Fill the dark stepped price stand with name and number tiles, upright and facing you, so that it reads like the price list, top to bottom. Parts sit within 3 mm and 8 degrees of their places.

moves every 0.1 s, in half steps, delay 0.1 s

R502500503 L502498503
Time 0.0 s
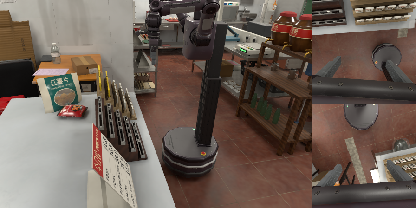C527 R496579691500600500507500400110e525513761 L497596579500600500493500600110e572518593

R502496503 L502494503
R502486503e499488496 L502486503e494488499
R502476503e498476497 L502476503e494476499
R504466502e498466497 L504464502e494466499
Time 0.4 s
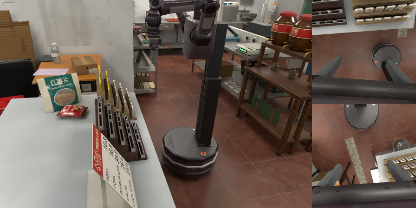C527 R496577691500600500507500400110e525512761 L497594579500600500493500600110e572517593

R504456502e499460496 L504456502e494460502
R502446503e504456492 L502446503e494454505
R502450503e502458493 L502448503e494456505
R502458503e499460496 L501454502e494460502
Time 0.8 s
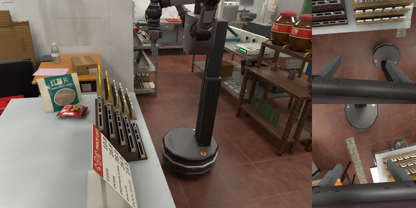C527 R496567691500600500507500400110e526503760 L497584579500600500493500600110e572508593

R502460503e499460496 L501460502e493460501
R502460503e499460496 L502460503e494460499
R502462503e498462497 L502460503e494462499
R502462503e498462497 L502458503e494462499
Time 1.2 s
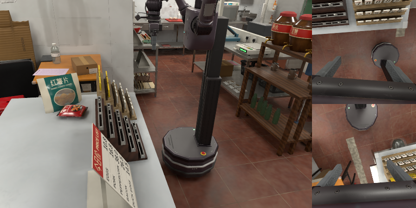C527 R496558691500600500507500400110e526493760 L497575579500600500493500600110e572499594

R502458503e499460496 L502458503e494460499
R504458502e498460494 L502458503e496458501
R504460502e496462495 L502458503e494460499
R502462503e498462497 L504460502e494462499
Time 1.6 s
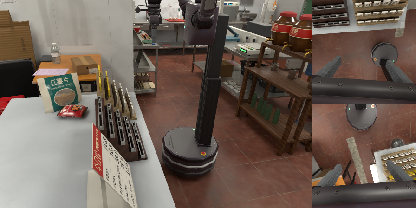C527 R496549691500600500507500400110e526484760 L497566579500600500493500600110e572490593

R502460503e499462496 L502460503e494460499
R502458503e499460496 L502458503e494460502
R502460503e499462496 L502458503e493460501
R502462503e498462497 L502460503e494462499
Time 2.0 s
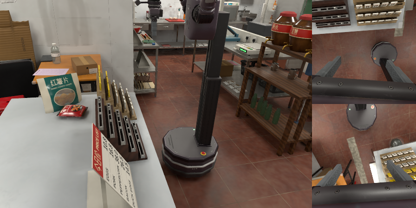C527 R496541691500600500507500400110e526476760 L497558579500600500493500600110e572481593

R502466503e493464498 L502466503e495464497
R502476503e492470499 L504476502e493470495
R502488503e494484499 L504488502
L502496503
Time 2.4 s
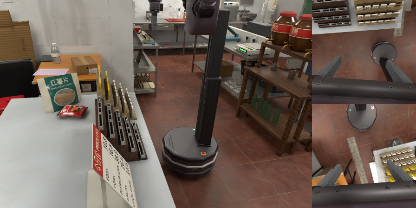C527 R496534691500600500507500400110e525468761 L497551579500600500493500600110e572473593

hold
hold
hold
hold
B501503501
